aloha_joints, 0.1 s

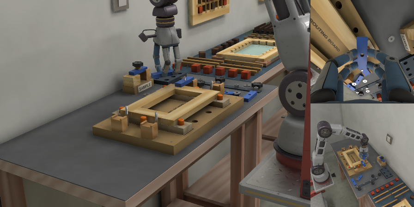R joints 7 16 107 -1 57 26, 798 -62 89, 0 -1 -100, 85 -53 1, 18, tips 19 -17 146, 18 18 146, -18 17 146, -18 -18 146. Torso joints 324. Base. Camera -60 1215 531, 55 -77 -34, -82 -57 -5
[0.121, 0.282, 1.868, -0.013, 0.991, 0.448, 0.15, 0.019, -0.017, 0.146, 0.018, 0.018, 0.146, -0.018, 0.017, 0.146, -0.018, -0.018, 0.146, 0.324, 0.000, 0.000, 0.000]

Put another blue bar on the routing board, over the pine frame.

[0.011, 0.254, 1.894, 0.000, 0.993, 0.412, 0.03, 0.019, 0.000, 0.139, 0.018, -0.006, 0.135, -0.018, -0.006, 0.136, -0.018, 0.005, 0.136, 0.324, 0.000, 0.000, 0.000]
